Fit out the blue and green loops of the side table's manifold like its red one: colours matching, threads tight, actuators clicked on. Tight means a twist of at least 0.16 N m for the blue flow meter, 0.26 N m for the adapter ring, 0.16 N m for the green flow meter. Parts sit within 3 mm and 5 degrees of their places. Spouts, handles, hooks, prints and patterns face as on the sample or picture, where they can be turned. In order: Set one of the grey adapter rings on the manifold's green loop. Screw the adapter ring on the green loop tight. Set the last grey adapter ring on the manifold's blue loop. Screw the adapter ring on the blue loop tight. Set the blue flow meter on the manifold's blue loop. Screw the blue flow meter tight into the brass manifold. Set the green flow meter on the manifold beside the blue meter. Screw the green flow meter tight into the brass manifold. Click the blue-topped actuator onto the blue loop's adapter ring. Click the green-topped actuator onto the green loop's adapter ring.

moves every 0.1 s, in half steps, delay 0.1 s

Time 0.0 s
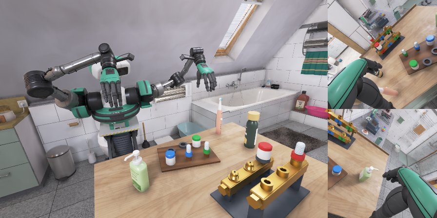C520 R448540408501600500528500404096t515488623i521606624m504606625r487607622l472604602e360520420 L554547465500600501471499596096t515512623i521394624m504394625r487393622l472396602e526546553

hold
R500494502 L500494502
R500484502e502490502 L500484502e500488502
R499472504e501478504 L498472502e501474504
R497458504498500500500e499466506 L497460504498500500500e503462507
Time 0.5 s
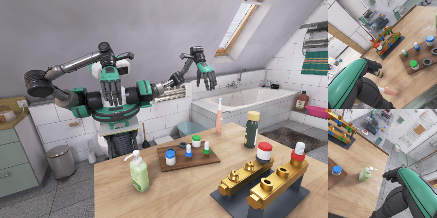C520 R448537408501600500528500404096t515488623i521606624m504606625r487607622l472604602e360519420 L554544465500600501471499596096t515512623i521394624m504394625r487393622l472396602e526545553

R497452504e498458510 L499452504e504456503
R500446502e500456512 L500448502e507456497
R500452500e502458511 L500450500e507460495
R500456498e501460508 L500456498e507460497
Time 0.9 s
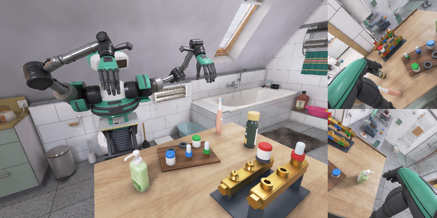C520 R447527409501600499528499404096t515488623i521606624m504606625r487607622l472604602e361511423 L553534466500600500471500596096t515512623i521394624m504394625r487393622l472396602e527537553

R500460498e499460508 L500458498e504458501
R500458500e499458508 L500458498e504458501
R500458500e499458508 L500458500e502456500
R500460500e499460508 L498460500e502458502
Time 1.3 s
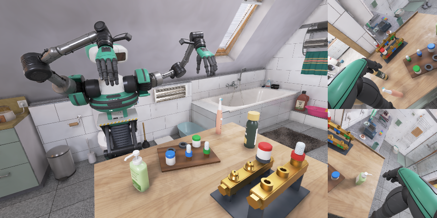C520 R447517408501600499528499404096t515488623i521606624m504606625r487607622l472604602e361502424 L553524466500600500471500596096t515512623i521394624m504394625r487393622l472396602e528528552

R500464500e499462506 L498462500e502462500
R500462498e499462506 L500460498e502462500
R500460498e499462506 L502460498e502460498
R500462498e499464504 L500464498e502462500
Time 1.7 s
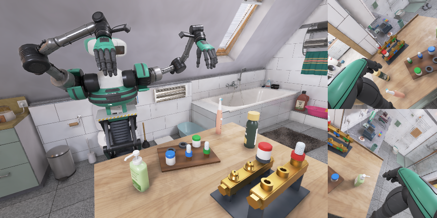C520 R447509408501600499528499404096t515488623i521606624m504606625r487607622l472604602e360493426 L553516466500600500471500596096t515512623i521394624m504394625r487393622l472396602e528520552

R500464500e499462504 L498462500e502460500
R500462500e499460504 L498462500e502458502
R500462498e500460502 L500462500e500456502
R500468498502500500500e498462500 L500466498e497452508
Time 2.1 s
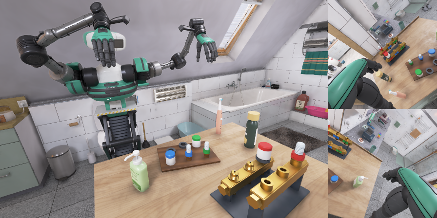C520 R448501408501600499528499404096t515488623i521606624m504606625r487607622l472604602e360485427 L553508466500600500471500596096t515512623i521394624m504394625r487393622l472396602e529511552

R500478498e496472499 L500478498502500500500e496458510
L500490498e497476506
Le500496500
hold
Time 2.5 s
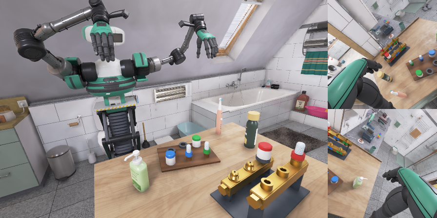C520 R448497408500600500528500404096t515488623i521606624m504606625r487607622l472604602e360479427 L553504465500600501471499596096t515512623i521394624m504394625r487393622l472396602e528503554

hold
hold
L500498502
B499501498
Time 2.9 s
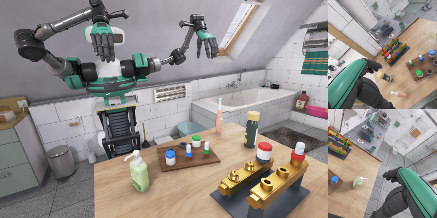C520 R448497408500600500528500404096t515488623i521606624m504606625r487607622l472604602e360479427 L554504465500600501471499596096t515512623i521394624m504394625r487393622l472396602e528504554

B498503495
B496506490
B493508486
B491511481
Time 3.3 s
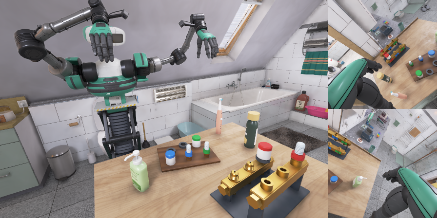C520 R447497408501600500526500404096t515488623i521606624m504606625r487607622l472604602e360479429 L553504464500600501473499596096t515512623i521394624m504394625r487393622l472396602e530504553

B489514477
B488516472
B486518468
B484520465
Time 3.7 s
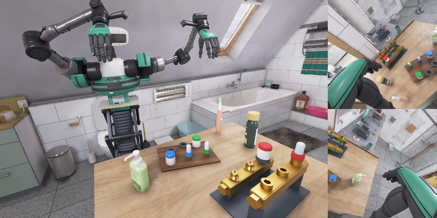C520 R444497412500600500519500402096t515488623i521606624m504606625r487607622l472604602e359479438 L555504460500600501480499598096t515512623i521394624m504394625r487393622l472396602e537504551

B482523461
B481525457
B480528454
B478529451
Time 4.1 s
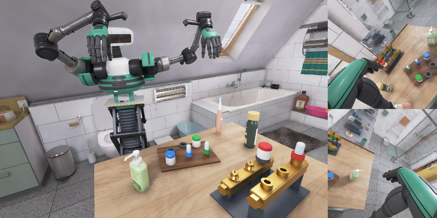C520 R439497419501600500507500400096t515488623i521606624m504606625r487607622l472604602e358479454 L555504453500600501492499600096t515512623i521394624m504394625r487393622l472396602e548504546

B477531448
B476532445
B476534442
B475535440
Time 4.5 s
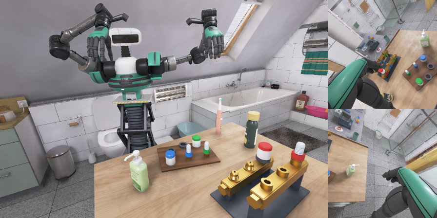C520 R436497428500600500492500400096t515488623i521606624m504606625r487607622l472604602e361479475 L555504444500600501508499600096t515512623i521394624m504394625r487393622l472396602e562504537

B474537439
B472537438
B472538436
B472539435
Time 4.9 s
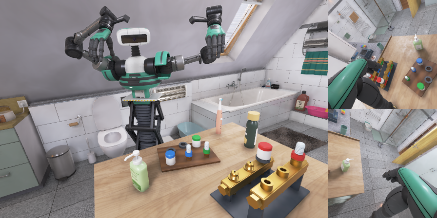C520 R433497440500600500474500403096t515488623i521606624m504606625r487607622l472604602e367479499 L553504433501600501526499597096t515512623i521394624m504394625r487393622l472396602e577504524

B472539434
B472539434
B472539434
B472539435
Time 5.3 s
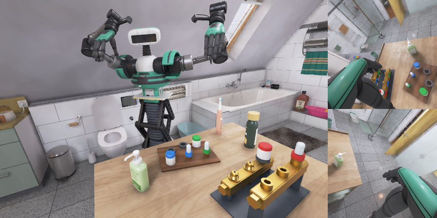C520 R432497453500600500456500410096t515488623i521606624m504606625r487607622l472604602e379479523 L549504423501600501544499590096t515512623i521394624m504394625r487393622l472396602e589504507

B472538436
B473538437
B473537438
B474536439
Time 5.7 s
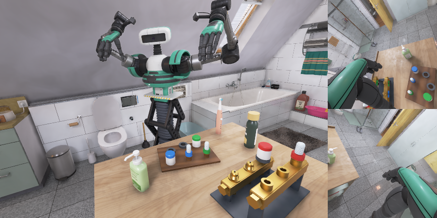C520 R434497465500600499439500420096t515488623i521606624m504606625r487607622l472604602e396479544 L543504413501600501560499580096t515512623i521394624m504394625r487393622l472396602e599504488

B475534441
B476533444
B476532447
B478530449
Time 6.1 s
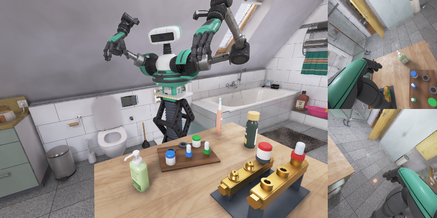C520 R437497475500600499427500432096t515488623i521606624m504606625r487607622l472604602e413479560 L536504406501600500573499568096t515512623i521394624m504394625r487393622l472396602e604504470

B479528452
B480526455
B481525458
B484522462
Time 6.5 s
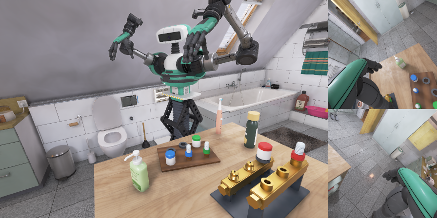C520 R442497483500600500418500443096t515488623i521606624m504606625r487607622l472604602e430479571 L530504401501600500582499557096t515512623i521394624m504394625r487393622l472396602e605504454

B485520466
B487517471
B488515474
B490512479
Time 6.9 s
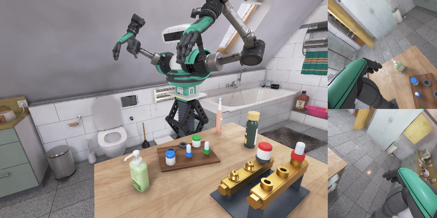C520 R445497488500600500413500451096t515488623i521606624m504606625r487607622l472604602e443479577 L525504397501600500587499549096t515512623i521394624m504394625r487393622l472396602e605504443

B492510483
B495507488
B497505492
hold
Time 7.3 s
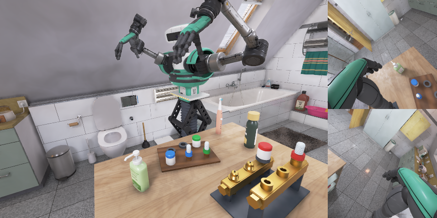C520 R447497490500600500411500455096t515488623i521606624m504606625r487607622l472604602e450479580 L523504396501600500589499545096t515512623i521394624m504394625r487393622l472396602e605504437

hold
hold
hold
hold
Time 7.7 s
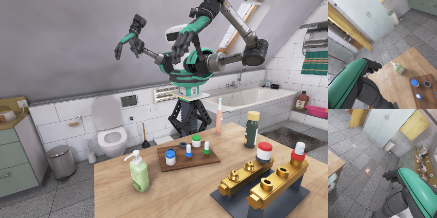C520 R447497490500600500410500455096t515488623i521606624m504606625r487607622l472604602e451479580 L522504396501600500589499545096t515512623i521394624m504394625r487393622l472396602e605504436

hold
hold
hold
hold
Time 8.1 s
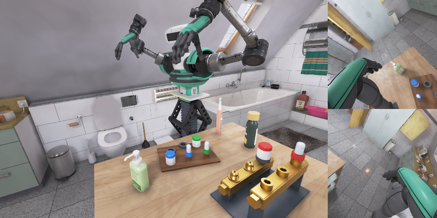C520 R447497490500600500410500455096t515488623i521606624m504606625r487607622l472604602e451479580 L522504396501600500589499545096t515512623i521394624m504394625r487393622l472396602e605504436

hold
Lr500501500
Li501500500m501500500r500518501l500505503
Li502500500r501547490l503533506
Lm502500500r502563461l507560489
Li502500500r502545449l507558460
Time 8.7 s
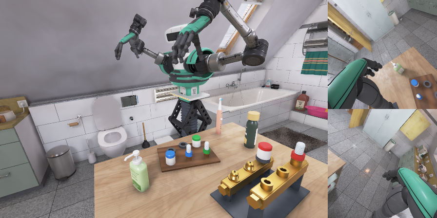C520 R447497490500600500410500455096t515488623i521606624m504606625r487607622l472604602e451479580 L522504396501600500589499545096t515512623i522395624m505394625r488415622l472405607e605504436

Lr501518457l502530454
Lr501502480l501506472
Ll501499491
L500498502t500498501i500505501m500502500r500500498l501500495
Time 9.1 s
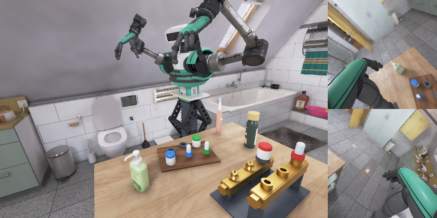C520 R447497490500600500410500455096t515488623i521606624m504606625r487607622l472604602e451479580 L522504396501600500589499545096t515512623i524395624m506394625r490459569l478461564e605504436

L490492511500498500500t500493501i500511501m500508500
L476484522500496500500t500489501i500514501m500512500r500500499
L452484543500496500500t500488501i500512500m500512500
L431494563500496500500t500488500i500511500m500512500
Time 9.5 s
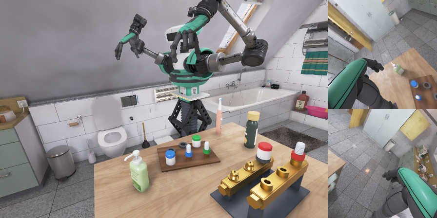C520 R447497490500600500410500455096t515488623i521606624m504606625r487607622l472604602e451479580 L520502398501600500589499546087t515505624i524406626m506401625r490460567l479461560e603504435

L425522571500494500500t500488500i500504500m500511500
L430550565500492500500t500495500i500504500m500505500
L450578546500492500500i500500499m500501500
L475598526502492500500t500492500i500505500m500503500r500500499l500499499
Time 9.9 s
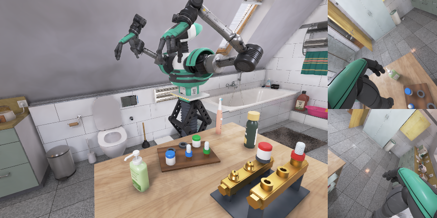C520 R447497490500600500410500455096t515488623i521606624m504606625r487607622l472604602e451479580 L505507412501600499586499550063t515492624i524414626m506414625r490460566l479461559e593509428

L494608509502494502500t500499500i500501500m500502500r500500499l500499500
L502612502502494502500t500496500i500504500m500503500
L502612498500494502500t500501500i500499500m500501500r500500501
L500614498500494502500
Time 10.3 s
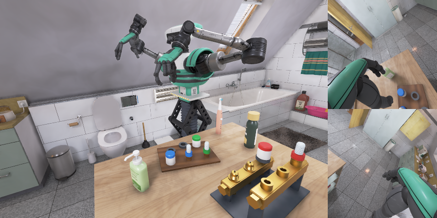C520 R447497491500600500410500455096t515488623i521606624m504606625r487607622l472604602e451479580 L502529415501600500584499554058t515489625i524418625m506416625r490460565l478461559e603501436

L500612500500494500500
L500612500500494500500
L500612500500494500500
L502610500500494502500
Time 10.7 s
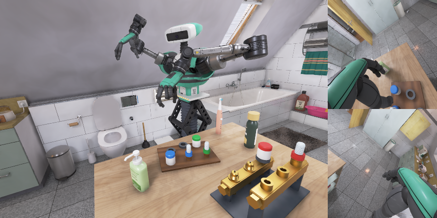C520 R447497490500600500410500455096t515488623i521606624m504606625r487607622l472604602e451479580 L501553415501600500581499558058t515489625i524417625m506417625r490460566l478460559e606498439

L502610500500494502500
L500612500500492500500
L500612500500492500500
L500610500500494500500
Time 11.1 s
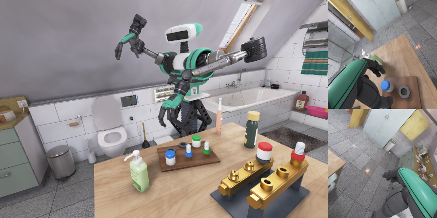C520 R447497491500600500410500455096t515488623i521606624m504606625r487607622l472604602e451479580 L502577415500600500579499562058t515489625i524417625m506417625r490460566l478460559e602501435

L500606500500494500500
L500600500498494500500
L500578500498496502500
L500552500
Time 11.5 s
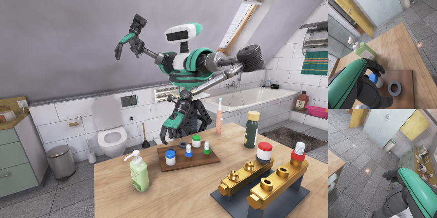C520 R447497490500600500410500455096t515488623i521606624m504606625r487607622l472604602e451479580 L502600415501600500576499565058t515489625i524417625m506417625r490460566l478460559e595511429

L500526500500498500500
hold
hold
L500498500
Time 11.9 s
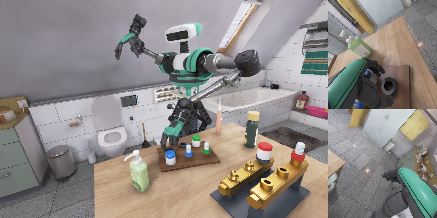C520 R447497490500600500410500455096t515488623i521606624m504606625r487607622l472604602e451479580 L502607415500600500575500566058t515489625i524417625m506417625r490460566l478460559e593514428

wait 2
L500512500
L498524500t500498500i500503500m500503500
L498530500t500492500i500508500m500508500
L500526500t500496500i500502500m500502500r500500499
